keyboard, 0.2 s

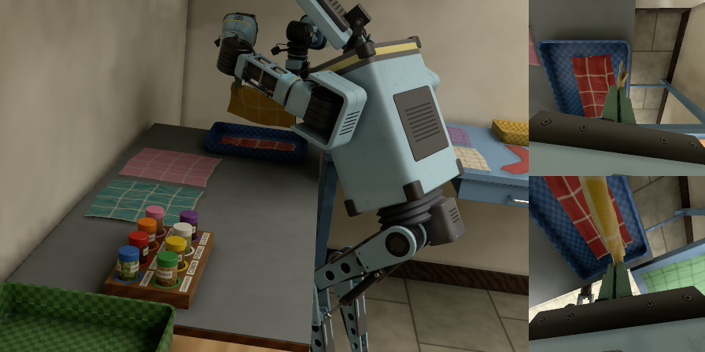R 153 521 2213, 1 100 0, 30 0 95, 2. L -38 521 2278, -1 100 0, 32 1 95, 2. Base. Camera 720, 4 35 94, 99 -11 0

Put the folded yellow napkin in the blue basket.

R> d2 f2 w13 q3 L> f2 w4 q3
